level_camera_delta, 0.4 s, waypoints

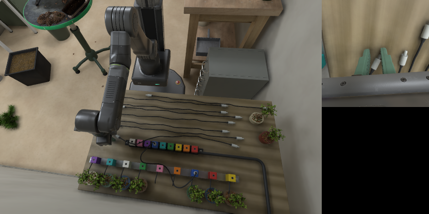R -270 723 181, 1 100 1, -8 0 100, 20. Base. Camera 740, -6 91 41, 100 7 0

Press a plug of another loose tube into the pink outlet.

R500494500500501501520 B500500500
